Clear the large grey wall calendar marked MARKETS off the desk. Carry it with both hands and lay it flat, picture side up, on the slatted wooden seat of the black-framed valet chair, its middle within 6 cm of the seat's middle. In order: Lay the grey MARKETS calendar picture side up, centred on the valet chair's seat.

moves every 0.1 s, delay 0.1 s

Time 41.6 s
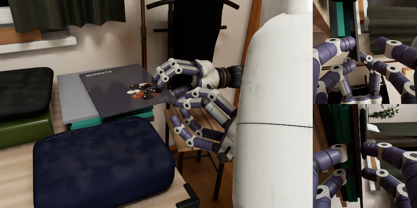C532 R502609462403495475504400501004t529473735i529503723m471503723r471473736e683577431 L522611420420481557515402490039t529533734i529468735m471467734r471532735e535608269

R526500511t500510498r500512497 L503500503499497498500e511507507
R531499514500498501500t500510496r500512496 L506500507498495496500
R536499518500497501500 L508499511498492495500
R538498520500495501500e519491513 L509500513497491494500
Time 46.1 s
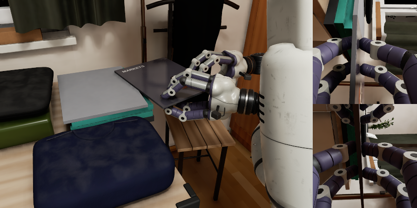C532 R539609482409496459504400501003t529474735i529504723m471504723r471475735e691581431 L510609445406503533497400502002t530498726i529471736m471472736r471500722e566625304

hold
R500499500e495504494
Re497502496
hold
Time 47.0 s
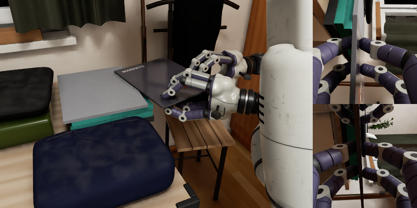C532 R539607483409496460504400501003t529475735i529504723m471504723r471475735e690583429 L511607445406503533497400501002t530498726i529471736m471472736r471500722e567626305

R508488509503498504500 L512491507504497504500
R514498508503499505500 L514498507504499505500
R519506506502501505500 L517504506503502506500
R524513504501503506500 L520510507502503507500
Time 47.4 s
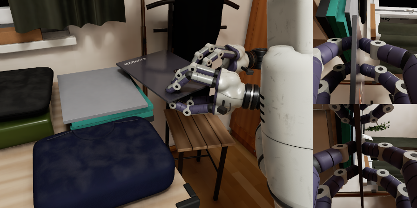C532 R544604486410493457509400496003t529475735i529504723m471504723r471475735e690581431 L516604448405498531501400497002t530498726i529471736m471472736r471500722e569627309

R527516505500504507500 L521513509502504507500
R526518505500504506500 L520513509502504506500
R519512502500503505500 L515510505501504504500
R511506501 L507506503
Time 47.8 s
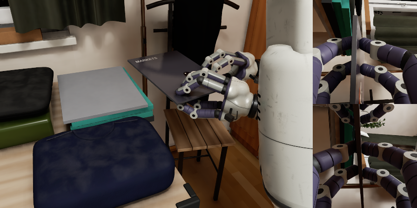C532 R554611488408487462516402494003t529475735i529504723m471504723r471475735e698589427 L525609451407488535510401494002t530498726i529471736m471472736r471500722e567627310

L502502501
R500499500499500501500
hold
R500500500
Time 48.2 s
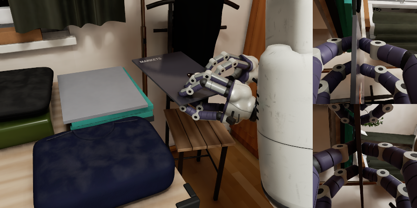C532 R556612488408485463518402494004t529475735i529504723m471505723r471475735e698589427 L526610452408488537511401494002t530498726i529471736m471472736r471500722e567627309

hold
R499499500e494501496
R499498500500500501500e490503493
R499499500e489503492
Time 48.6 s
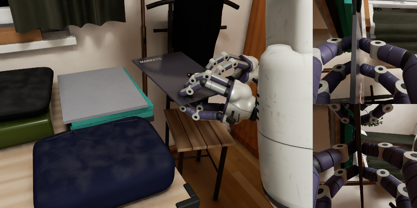C532 R556612488408485463518402494004t529475735i529504723m471505723r471475735e696590425 L526610452408488537510401495002t530498726i529471736m471472736r471500722e567627309

R500500500e491503493
Re494502495
hold
hold
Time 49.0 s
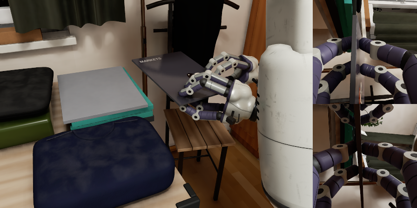C532 R556612488408485463518402494004t530475735i529504723m471505723r471475735e693591424 L526610452408488537510401495002t530498726i529471736m471472736r471500722e567627309

R509503499498503501500 L506499501499503502500
R519506497496506502500 L512499503497505503500e490499493
R529512494493508504500 L518501504495508503500
R532516494492510505500 L520505506494511503500
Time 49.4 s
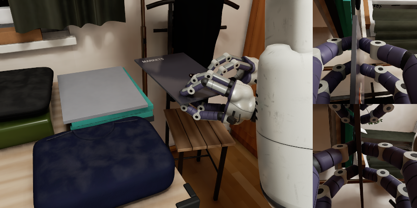C532 R561613488407483469519402496003t529475735i529504723m471505723r471475735e702601415 L530610453410488541512401497002t530498726i529471736m471472736r471500722e565627307

R537525492491513504500 L522511509493513503500
R539528491490515504500 L523515512492515503500
R538534492490515504500e526537438 L522522515491516502500
R535536494490515503500e518530441 L520527517492516501500
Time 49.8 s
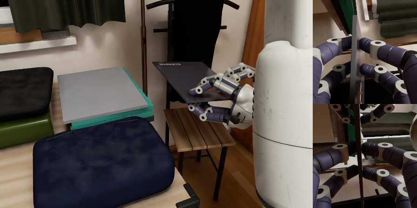C532 R577624486403478490521402505003t529475735i529504723m471504723r471475735e718619392 L540616459420492559516402508002t530498726i529471736m471472736r471500722e558625300

R532539497490515501500e515524444 L519533521492516499500
R531540499490515500500e513519449 L518537524491516497500
R526538502491514499500e509513458 L515539525492514496500
R522538504492513497500e507509467 L513541526492513495500
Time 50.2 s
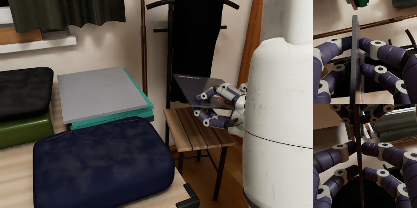C532 R592643486403481517522403514003t529475735i529504723m471505723r471475735e725628370 L549633470437504577516403518002t530498726i529471736m471472736r471500722e550625300

R519537508492510496500e505505477 L512541526493511495500
R516535511493509495500 L510542526493510494500
R513536514494507495500 L509544526493508494500
R511535515494505495500 L508544524494506494500
